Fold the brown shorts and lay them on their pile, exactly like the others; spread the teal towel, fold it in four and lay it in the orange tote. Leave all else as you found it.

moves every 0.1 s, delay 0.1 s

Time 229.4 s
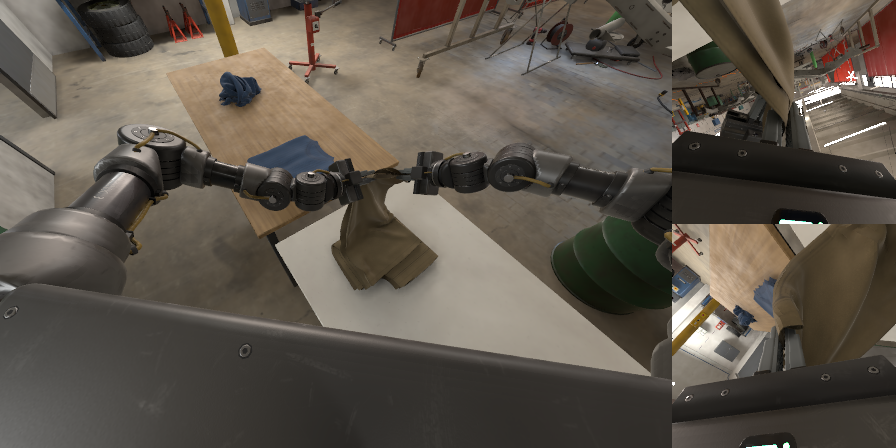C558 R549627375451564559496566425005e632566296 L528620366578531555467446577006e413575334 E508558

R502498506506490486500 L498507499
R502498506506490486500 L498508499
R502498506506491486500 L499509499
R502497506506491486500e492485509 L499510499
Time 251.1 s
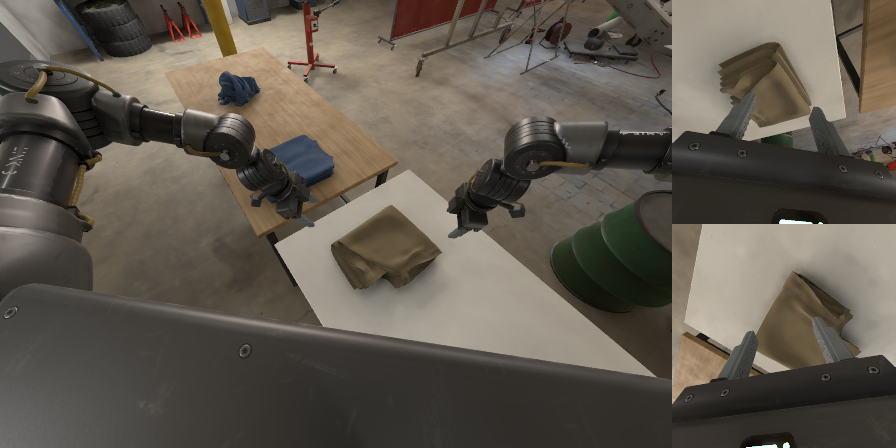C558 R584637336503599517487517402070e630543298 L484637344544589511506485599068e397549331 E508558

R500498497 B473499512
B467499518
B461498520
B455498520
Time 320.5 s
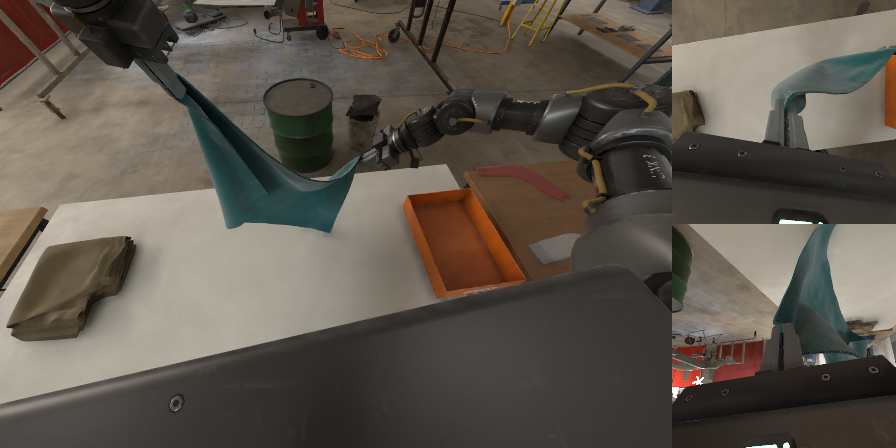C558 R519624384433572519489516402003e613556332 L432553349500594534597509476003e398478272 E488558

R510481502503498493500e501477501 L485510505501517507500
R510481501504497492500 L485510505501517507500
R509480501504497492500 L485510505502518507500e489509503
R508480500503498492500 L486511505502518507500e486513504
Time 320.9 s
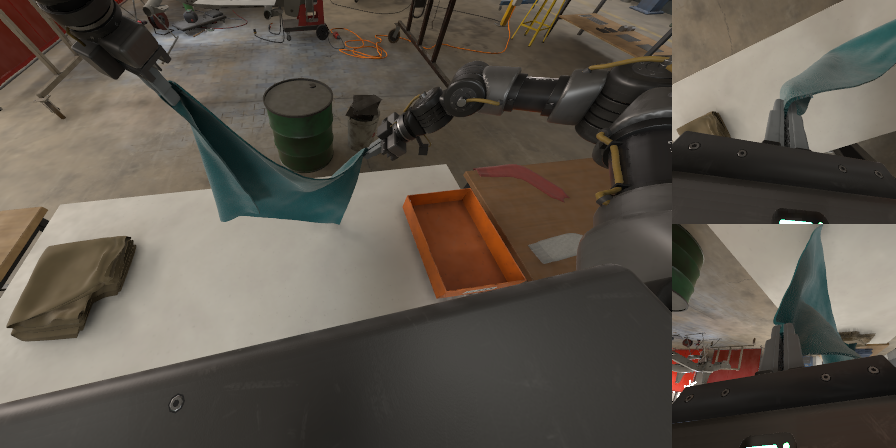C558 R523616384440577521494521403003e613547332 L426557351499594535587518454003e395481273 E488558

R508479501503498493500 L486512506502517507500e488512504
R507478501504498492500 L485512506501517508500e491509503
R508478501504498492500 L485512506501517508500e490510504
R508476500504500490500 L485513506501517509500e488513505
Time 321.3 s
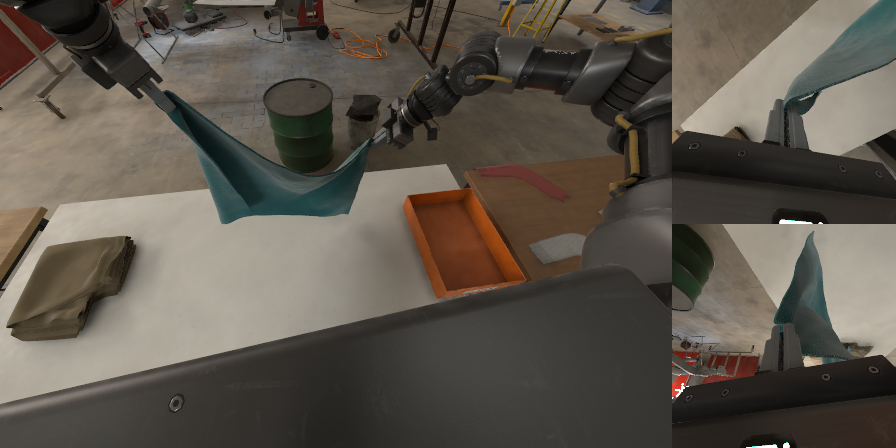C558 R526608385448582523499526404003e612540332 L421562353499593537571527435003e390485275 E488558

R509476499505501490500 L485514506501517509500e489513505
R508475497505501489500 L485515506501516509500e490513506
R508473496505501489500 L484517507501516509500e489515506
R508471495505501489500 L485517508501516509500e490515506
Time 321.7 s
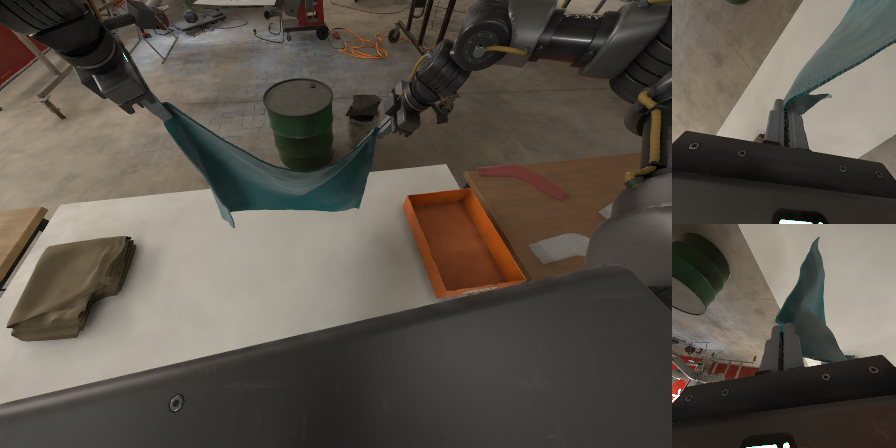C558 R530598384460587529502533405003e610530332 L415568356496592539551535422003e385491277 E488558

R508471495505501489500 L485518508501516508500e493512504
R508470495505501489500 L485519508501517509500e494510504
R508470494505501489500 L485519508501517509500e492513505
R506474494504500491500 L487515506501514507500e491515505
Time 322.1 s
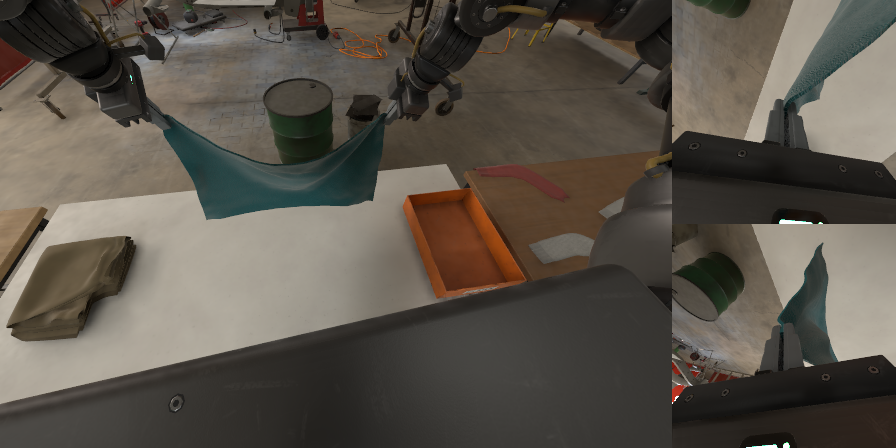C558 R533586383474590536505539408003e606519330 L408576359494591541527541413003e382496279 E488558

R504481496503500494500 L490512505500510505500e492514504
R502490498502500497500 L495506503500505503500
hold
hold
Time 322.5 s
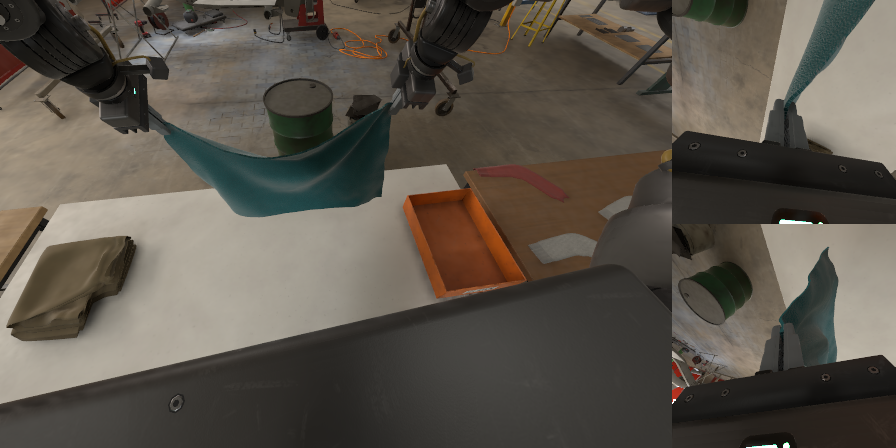C558 R535580381481590540508542409003e604512329 L405580361493591542514543411003e380501281 E488558

hold
hold
hold
hold
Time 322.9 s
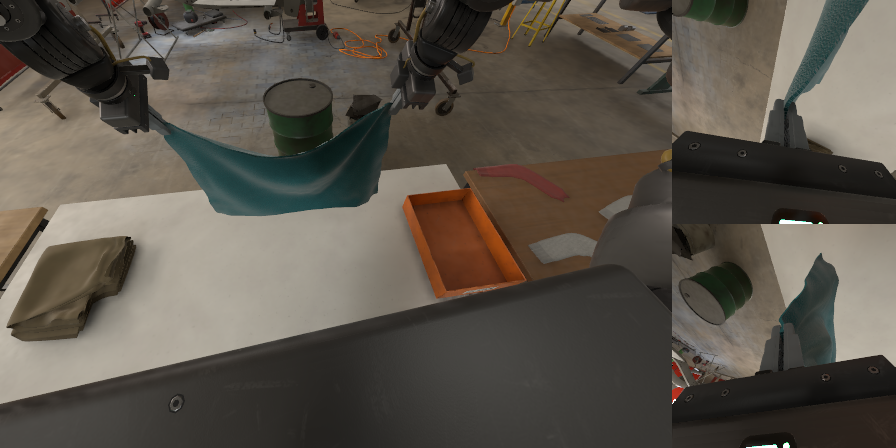C558 R535580381481590540508542409003e603512329 L405580361493591542514543411003e379501281 E488558

hold
hold
hold
hold
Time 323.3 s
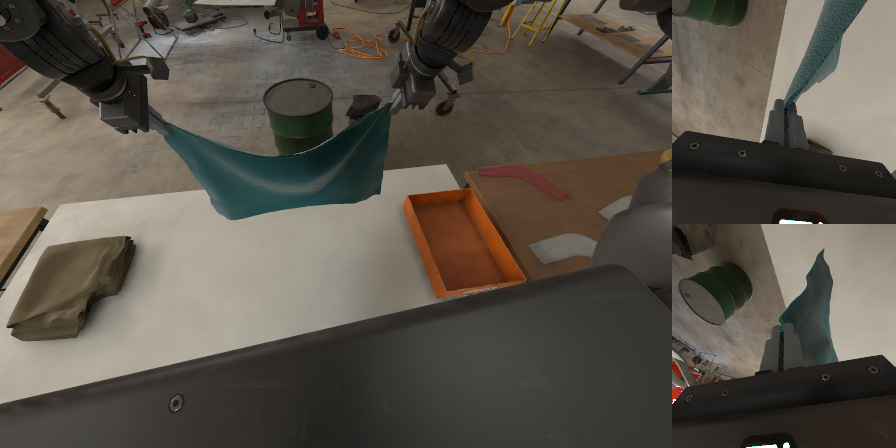C558 R535580381481590539508542409003e603512329 L405580361493591542514542411003e379501281 E488558

hold
hold
hold
hold
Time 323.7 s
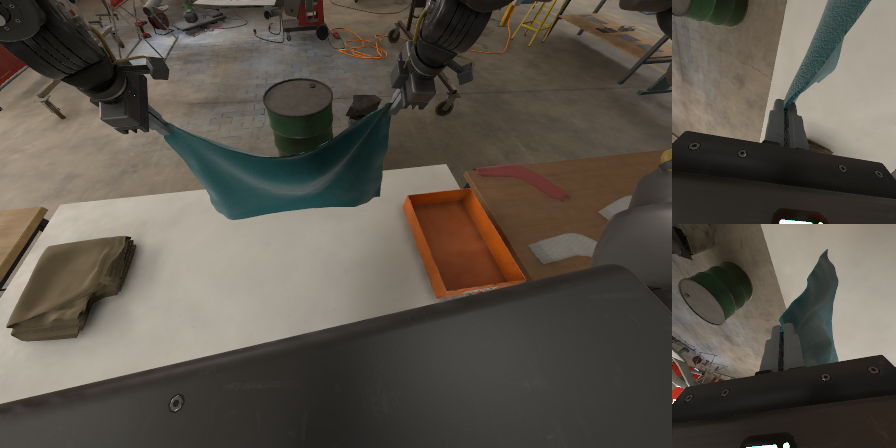C558 R535580381481590539508542409003e603512329 L405580361493591542514542411003e379501281 E488558

hold
hold
hold
hold
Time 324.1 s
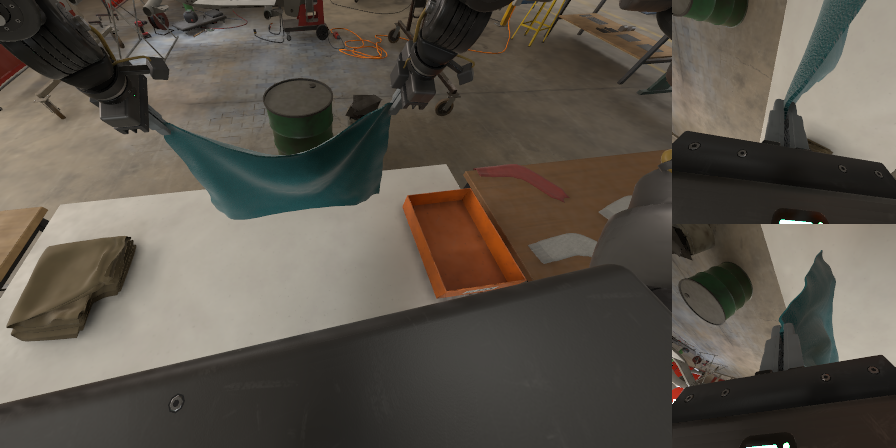C558 R535580381481590539508542409003e603512329 L405580361493591542514542411003e379501281 E488558

hold
hold
hold
hold
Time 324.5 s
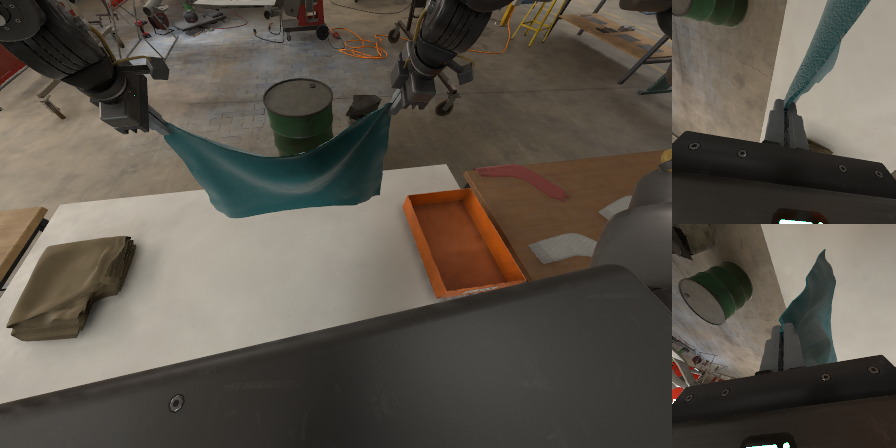C558 R535580381481590539508542409003e603512329 L405580361493591542514542411003e379501281 E488558

hold
hold
hold
hold
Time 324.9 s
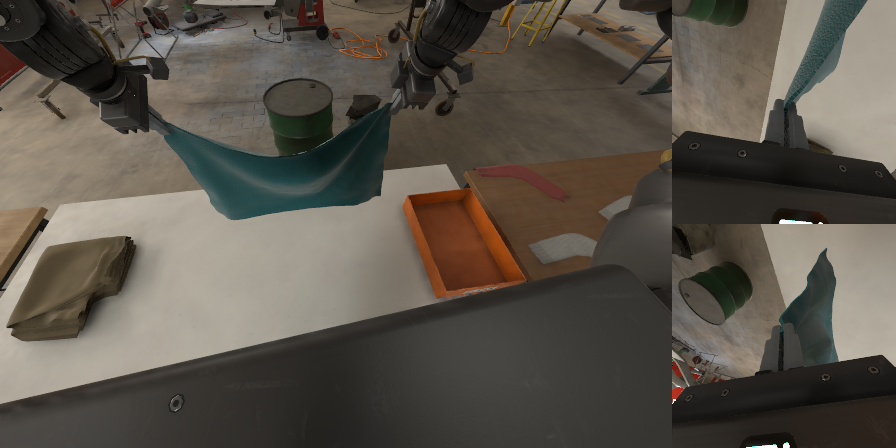C558 R535580381481590539508542409003e603512329 L405580361493591542514542411003e379501281 E488558

hold
hold
hold
hold
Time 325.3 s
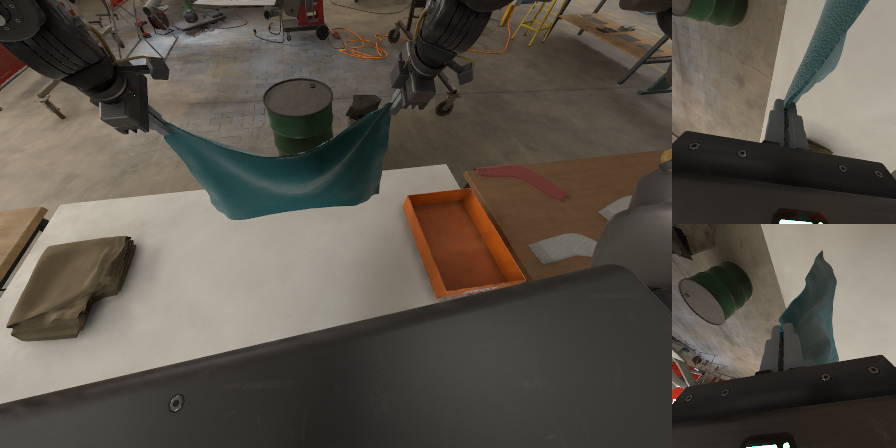C558 R535580381481590539508542409003e603512329 L405580361493591542514542411003e379501281 E488558

hold
hold
hold
hold
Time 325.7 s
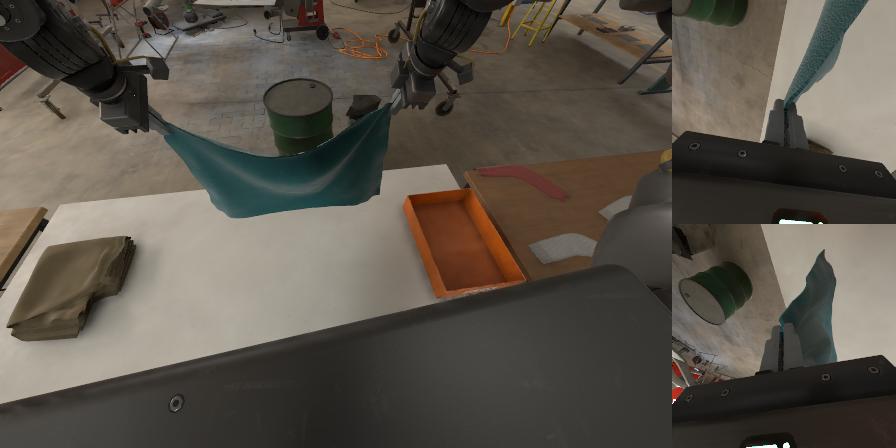C558 R535580381481590539508542409003e603512329 L405580361493591542514542411003e379501281 E488558

hold
hold
hold
hold
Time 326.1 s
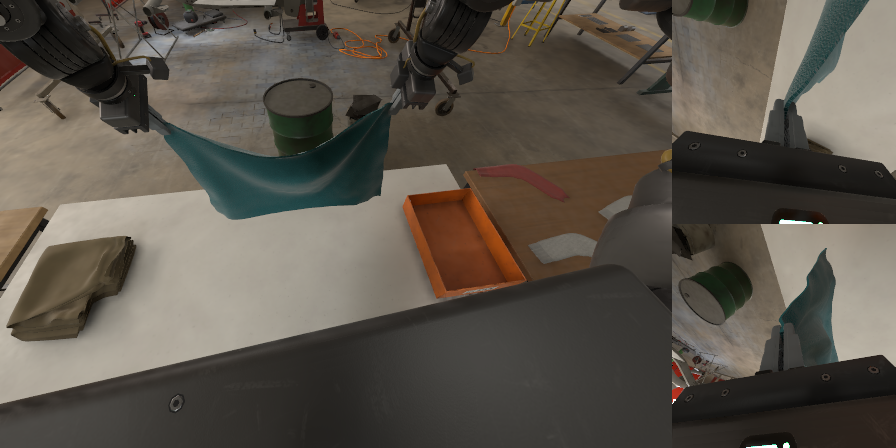C558 R535580381481590539508542409003e603512329 L405580361493591542514542411003e379501281 E488558

hold
hold
hold
hold
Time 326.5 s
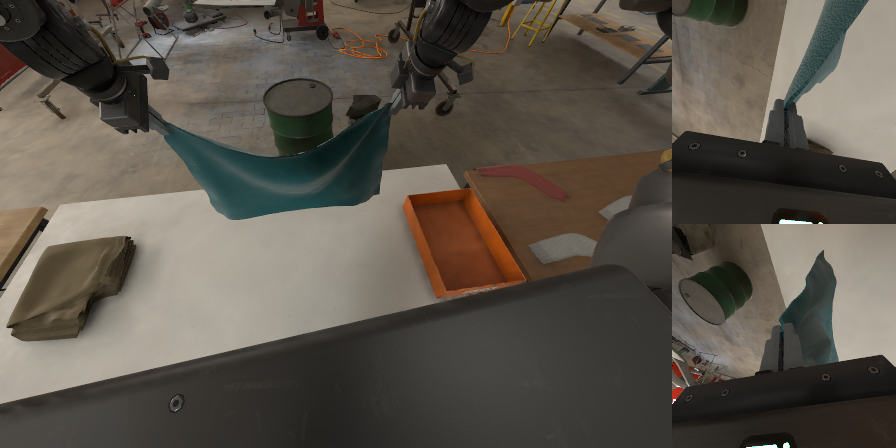C558 R535580381481590539508542409003e603512329 L405580361493591542514542411003e379501281 E488558

hold
hold
hold
hold
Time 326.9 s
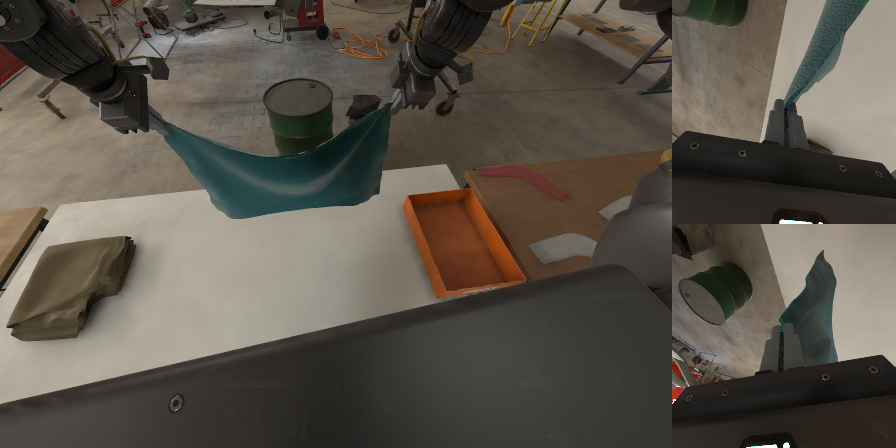C558 R535580381481590539508542409003e603512329 L405580361493591542514542411003e379501281 E488558

hold
hold
hold
hold
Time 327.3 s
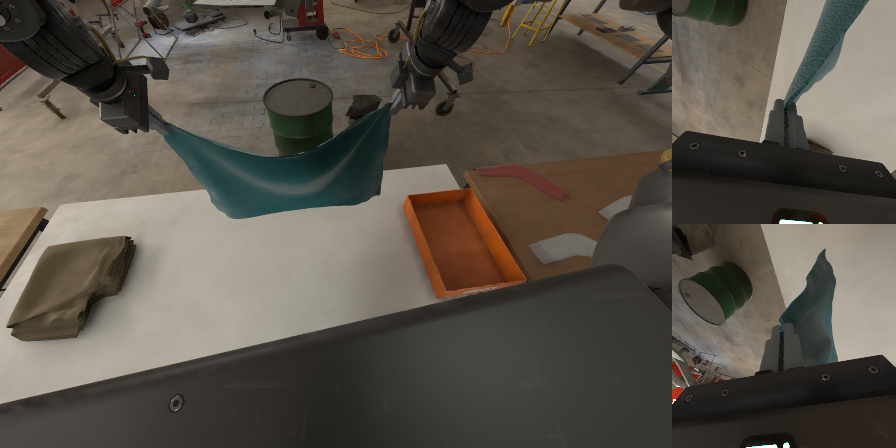C558 R535580381481590539508542409003e603512329 L405580361493591542514542411003e379501281 E488558

hold
hold
hold
hold
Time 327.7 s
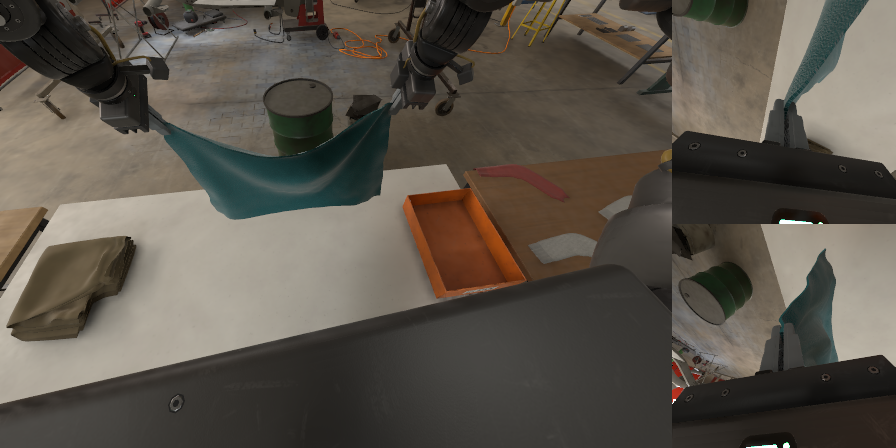C558 R535580381481590539508542409003e603512329 L405580361493591542514542411003e379501281 E488558

hold
hold
hold
R500500503501500499500 L499500503501501500500
R500500508502501499500 L497500507502501500500
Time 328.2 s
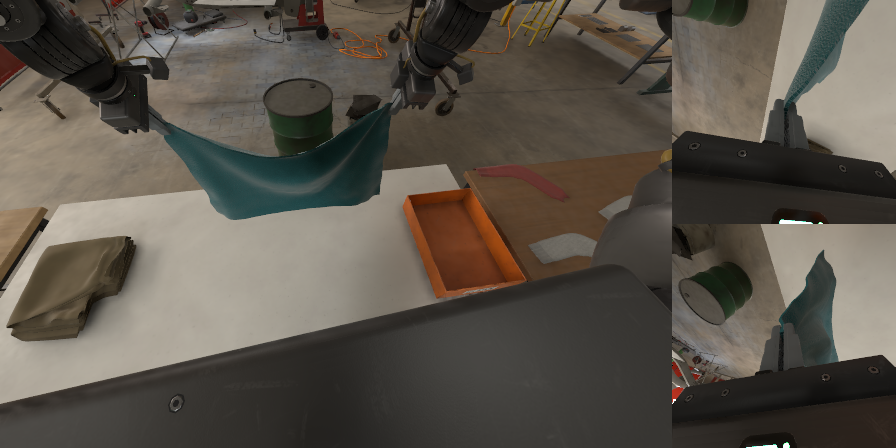C558 R535580381481590539508542409003e603512329 L405580361493591542514542411003e379501281 E488558

R499501513503501500500 L495501513503500500500
R498502517504500500500 L494502517503500499500
R498502519504500500500 L494502519504500499500
R499502520504500500500 L494502519504500499500
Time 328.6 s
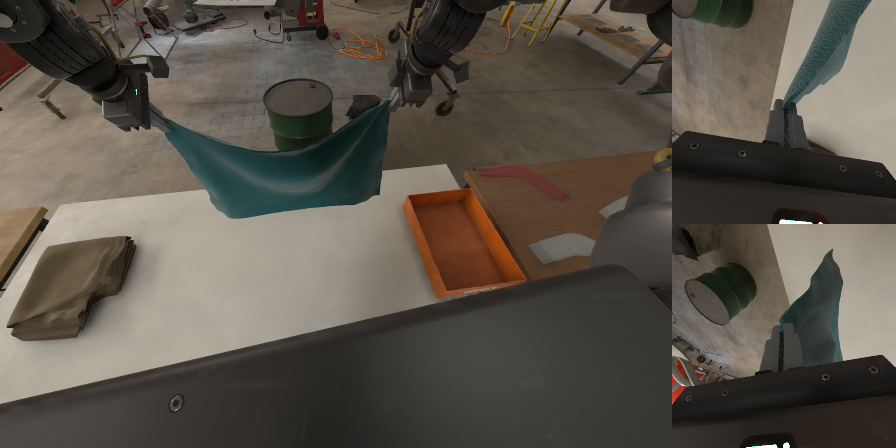C558 R534580386481589543508544411003e602513330 L404580366494589545514545412003e379503282 E488558

R499502519504500500500 L494502518504500500500
R499501519505500500500 L494501518504500500500
R499501519505501500500 L494501518505500499500
R499501519504501499500 L494502518505500499500
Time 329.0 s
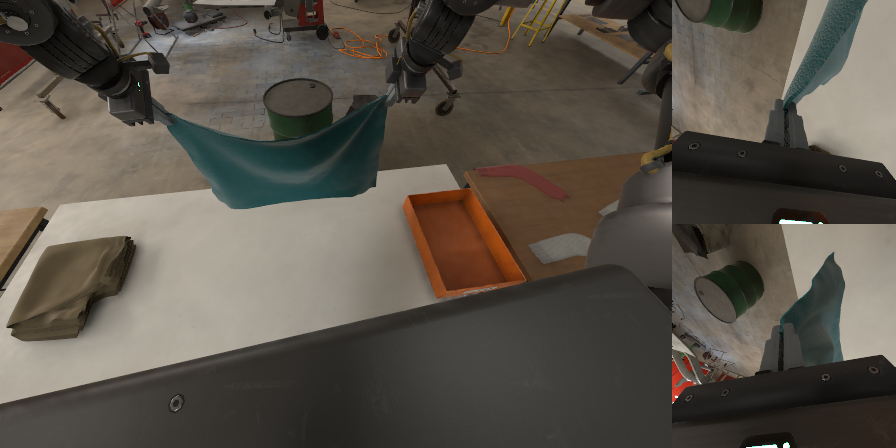C558 R534581394482586547508549413003e600515332 L401581373494587549515549414003e380506285 E488558

R498502519504501499500 L494502518504500499500
R498501519504500500500 L494501519504500499500
R498501519504500500500 L493501519504500499500
R499501519504500500500 L494501518505500500500
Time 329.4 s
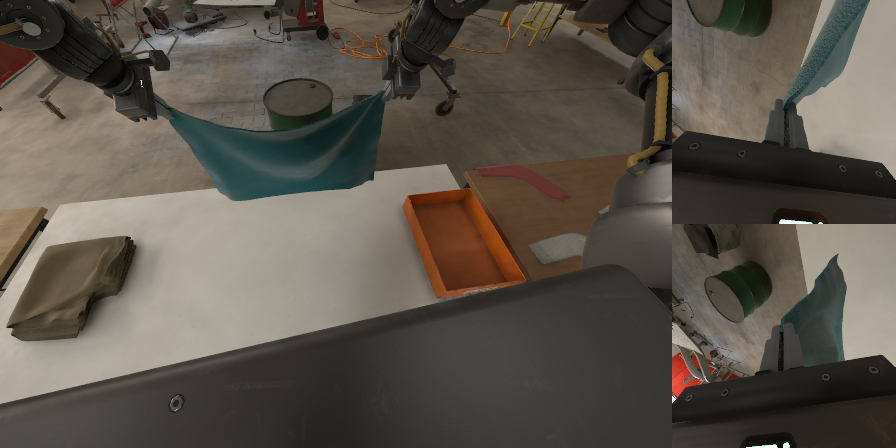C558 R533582402483584551507553416003e597517334 L399582381496584553516553417003e380509287 E488558

R499502519505500500500e492501504 L494502518505500500500
R499501519505501500500e493501503 L494501518505500499500
R499501519505501500500 L493501518504500499500
R498501517504500500500 L494502517504500499500
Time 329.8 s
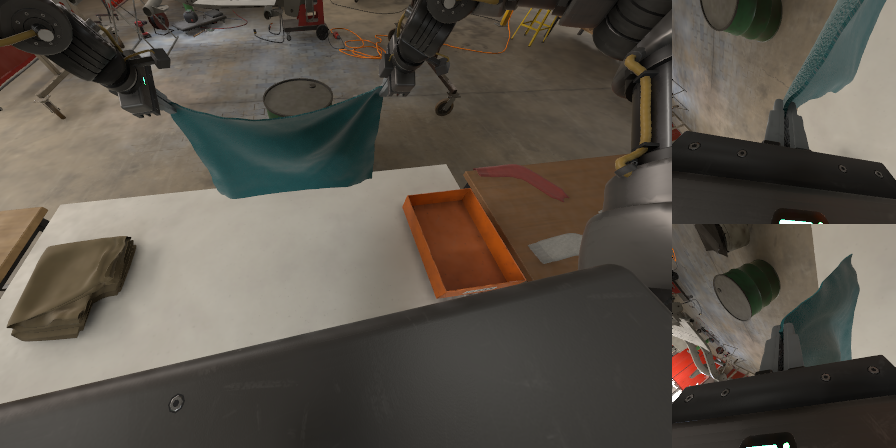C558 R533583408483582555507557418003e593518335 L396583387496582558516558420003e380513290 E488558

R499501515503500500500 L495501514504500500500
R500501511503500500500 L497501511503500500500
R500500506
hold
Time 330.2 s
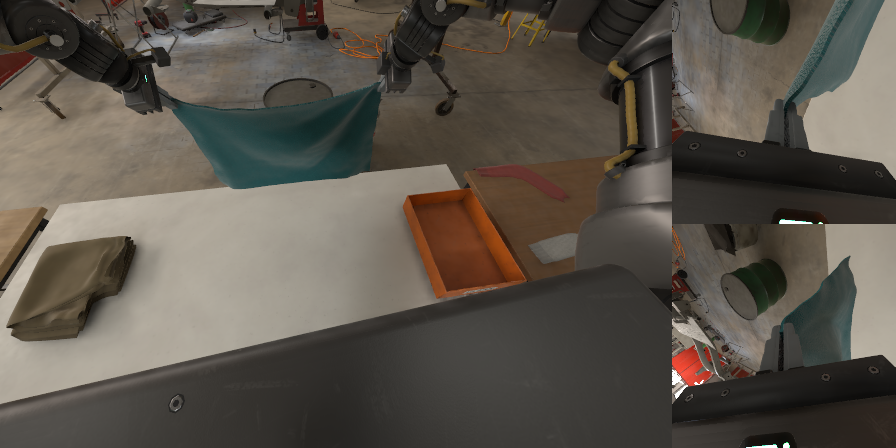C558 R532584416483579559507561421003e591520337 L394584394497579562517561423003e381515292 E488558

L500498499
hold
hold
L500500500
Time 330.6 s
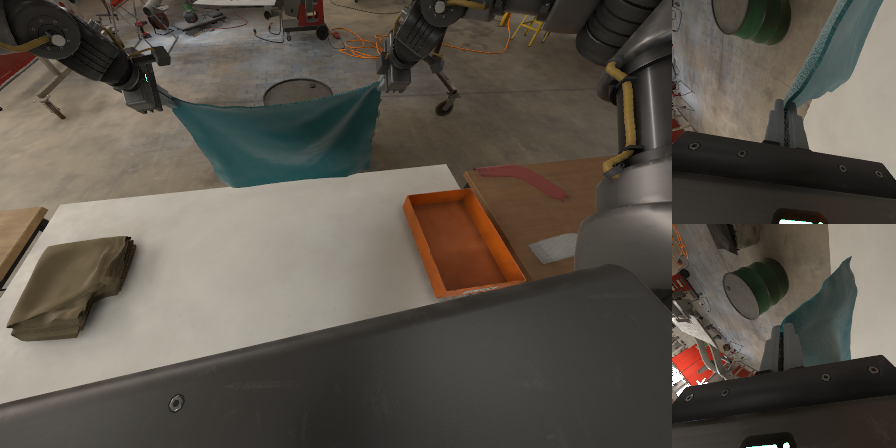C558 R532584416483578560507562421003e591520337 L394583395497578562517561423003e381516292 E488558

hold
hold
hold
L500499499501499500500
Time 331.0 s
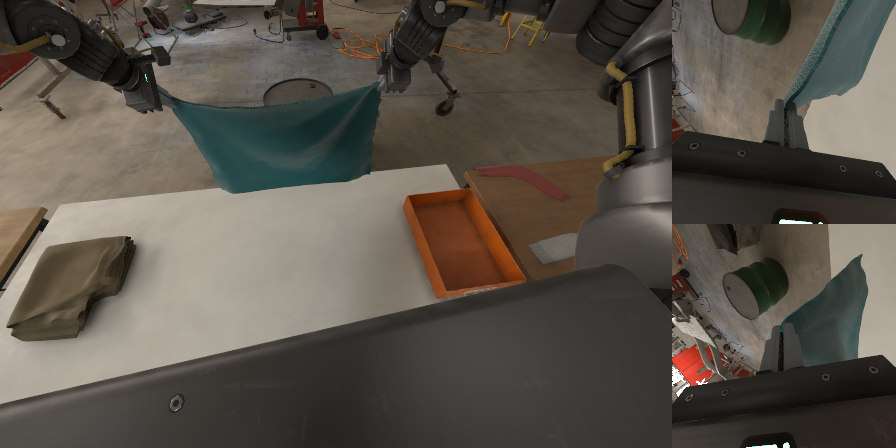C558 R532584416483578560507561421003e591520337 L394583395497579562517561423003e381516292 E488558

hold
hold
L500500500
hold
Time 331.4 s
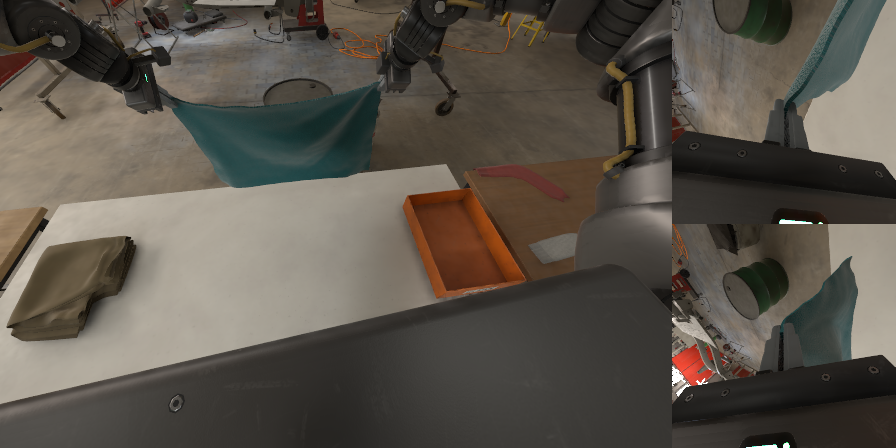C558 R532584416483578560507561421003e591520337 L394583395497578562518562423003e381516292 E488558

hold
hold
hold
hold
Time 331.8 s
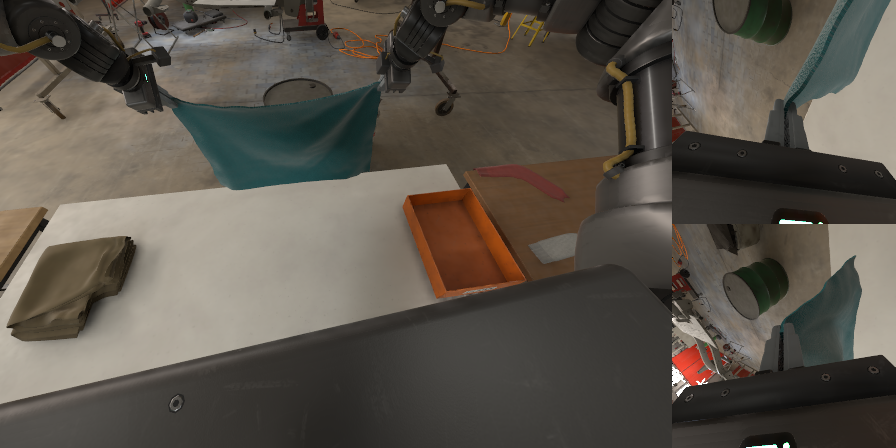C558 R532584416483578560507561421003e591520337 L394584395497578562518562423003e381516292 E488558

hold
hold
hold
hold
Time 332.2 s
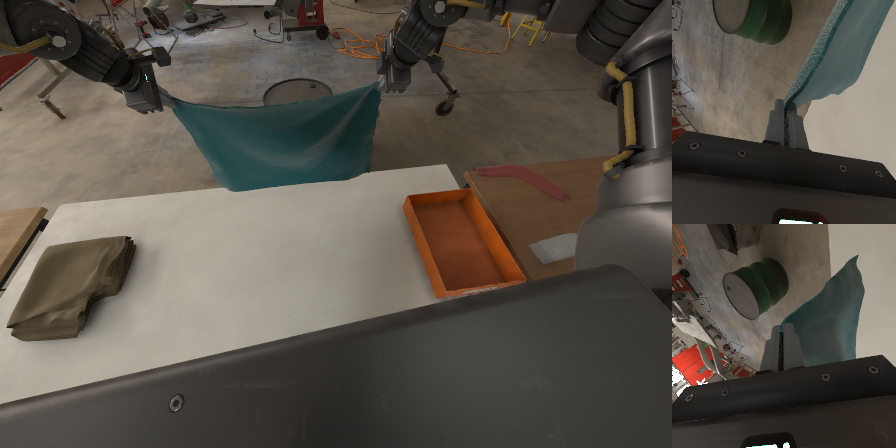C558 R532584416483578560507561421003e591520337 L394584395497578562518562423003e381516292 E488558

hold
hold
hold
hold
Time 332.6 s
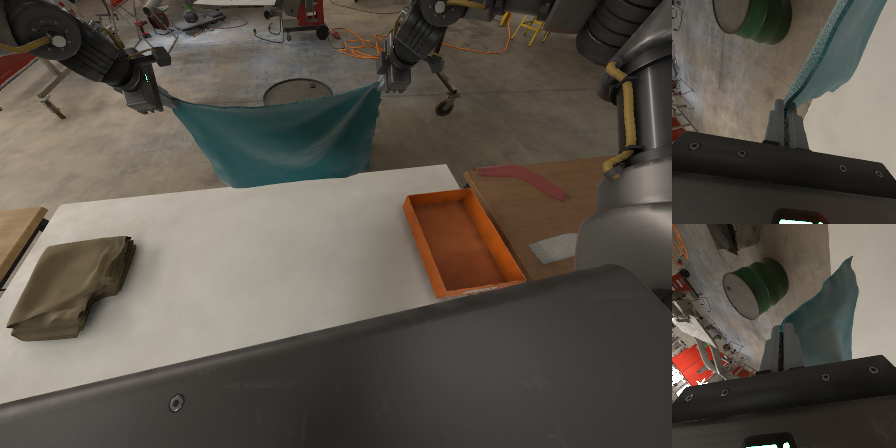C558 R532584416483578560507561421003e591520337 L394584395497578562518562423003e381516292 E488558

hold
hold
hold
hold
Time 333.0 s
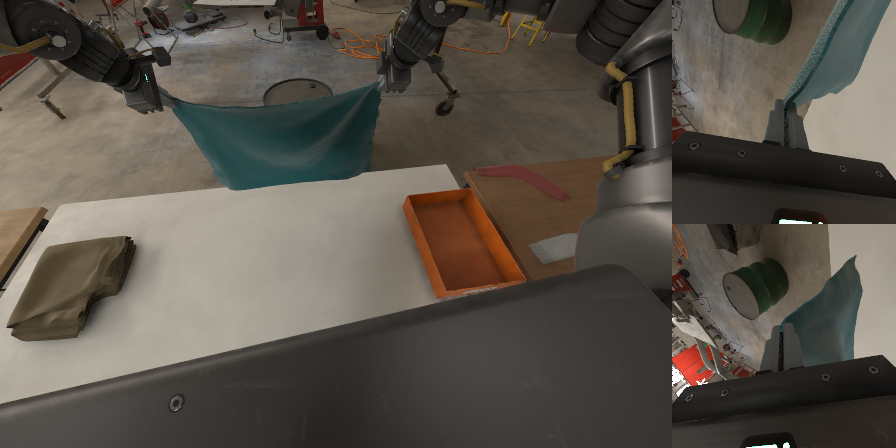C558 R532584416483578560507561421003e591520337 L394584395497578562518562423003e381516292 E488558

hold
hold
hold
hold
